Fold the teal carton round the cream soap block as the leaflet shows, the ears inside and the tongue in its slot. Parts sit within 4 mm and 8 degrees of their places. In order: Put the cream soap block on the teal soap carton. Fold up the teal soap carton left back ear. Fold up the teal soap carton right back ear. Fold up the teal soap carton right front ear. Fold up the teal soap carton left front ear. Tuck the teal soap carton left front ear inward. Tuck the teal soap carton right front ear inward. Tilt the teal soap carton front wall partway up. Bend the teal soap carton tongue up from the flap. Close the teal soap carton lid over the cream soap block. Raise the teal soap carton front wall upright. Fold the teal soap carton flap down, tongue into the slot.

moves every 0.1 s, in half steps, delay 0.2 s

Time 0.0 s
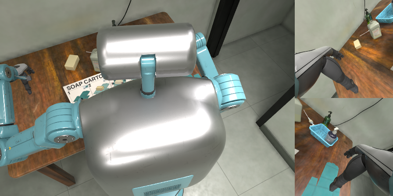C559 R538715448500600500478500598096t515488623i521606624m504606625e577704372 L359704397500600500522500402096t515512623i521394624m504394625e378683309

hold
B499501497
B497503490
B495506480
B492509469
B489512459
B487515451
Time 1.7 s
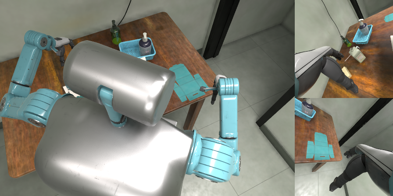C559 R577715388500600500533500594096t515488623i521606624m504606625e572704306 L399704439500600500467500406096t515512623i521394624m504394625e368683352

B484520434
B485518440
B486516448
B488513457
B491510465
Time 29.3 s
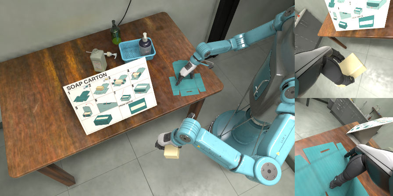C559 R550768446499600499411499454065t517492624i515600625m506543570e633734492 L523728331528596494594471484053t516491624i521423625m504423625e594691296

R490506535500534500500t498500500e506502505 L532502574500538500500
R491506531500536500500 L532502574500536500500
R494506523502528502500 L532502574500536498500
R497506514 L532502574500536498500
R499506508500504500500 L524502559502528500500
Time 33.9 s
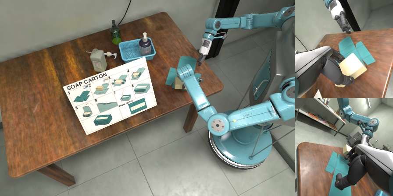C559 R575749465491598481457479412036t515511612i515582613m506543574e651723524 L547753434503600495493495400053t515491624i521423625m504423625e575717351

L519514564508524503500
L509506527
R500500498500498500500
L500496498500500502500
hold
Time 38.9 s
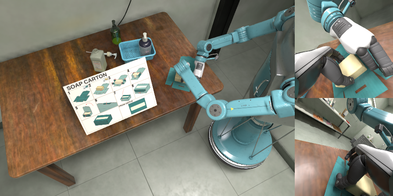C559 R567768440493598480465479409036t515512612i515582613m506543574e639732505 L550764452499600501473500404053t515492624i521425625m504424625e577719369

R500500502
hold
R500496504
R504478519
R508462537
R515466564500502500500
R521480585500504500500
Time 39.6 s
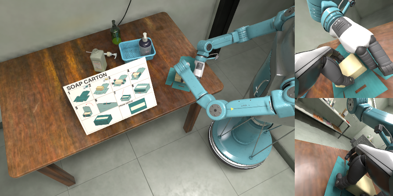C559 R568766441493598481465479409036t515512612i515582613m506543574e639731506 L550764452499600501473500404053t515492624i521425625m504424625e577719369

R522492597500506500500
R516500598500506500500
R496504594500506498500
R471504587500506498500 Lt505467495
R441504568500506500500
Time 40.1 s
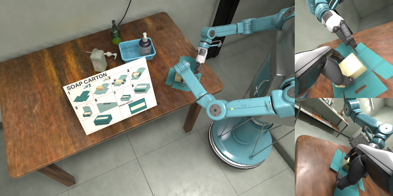C559 R572761463491598481462479410036t515512612i515582613m506544574e649727519 L550764452499600501473500404053t515492624i521425625m504424625e577719369

R415506545500506500500
R402506530500506500500
R400508518500506500500
R404512494502506500500t500499500
R411518471502506500500
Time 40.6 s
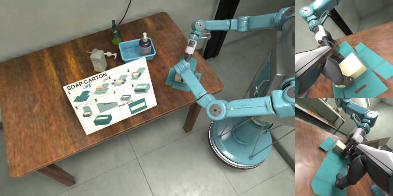C559 R555762479491598481457478412035t515512612i515581613m506544574e637722517 L550764452499600501473500404053t516492624i521425625m504424625e577719369

R421524446502506500500
R434526435502506500500
R461522454
R484514480
R496512496502502502500
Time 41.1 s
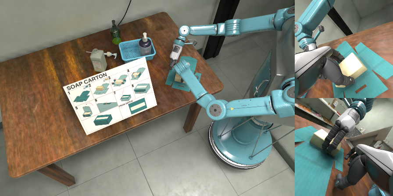C559 R534767470491598481453479415037t515511612i515582613m506544574e616715499 L550764452499600501473500404053t516492624i521425625m504424625e577719369

R498510498
R498508500
R498506500
hold
hold
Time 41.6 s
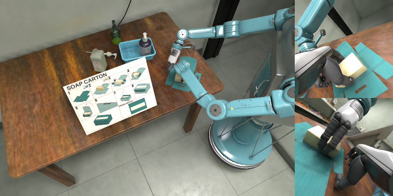C559 R532769467489598482452479415036t515511612i515582613m506544574e615714496 L550764452499600501473500404053t516492624i521425625m504424625e577719369

R498504496t500500501
R497504492
R497504490
R497504490
hold
R499504494t501501500
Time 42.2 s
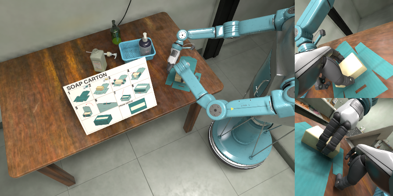C559 R531769466489598482451479415037t515511612i515582613m506544574e614714495 L550764452499600501473500404053t516492624i521425625m504424625e577719369

Rt501502500
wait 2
R501504494
R501504492t502503500
hold
R501502492
R499498492t503503499
R499496492
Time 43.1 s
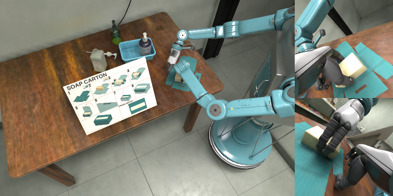C559 R531769465489598483452480415037t514510613i515582613m506544574e615714495 L550764452499600500473500404053t516493624i521425625m504424625e577719369

R499490492t504504499
R499486492t503504499
R497482488 Lt502467495
R496482483t503504499
R494482481
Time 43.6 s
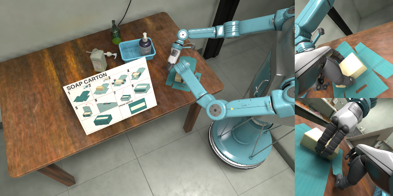C559 R531766465489598482452479415037t514511613i515582613m506544574e615714496 L550764452499600500473500404053t516493624i521425625m504424625e577719369

R494486477
R493492471
R491498469t503502500
R491506469
R491512469t502499501
